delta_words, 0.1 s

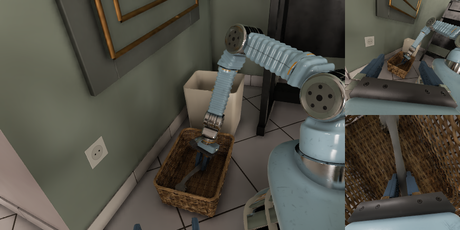R 23 798 736, -30 93 -19, -73 -10 67, 24. L -64 412 232, 0 13 99, 100 -6 1, 94. Camera 837, -7 57 82, 99 13 0

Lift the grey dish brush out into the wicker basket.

R right 1 down 7 away 1 tipaway 0 close 24 L tipaway 0
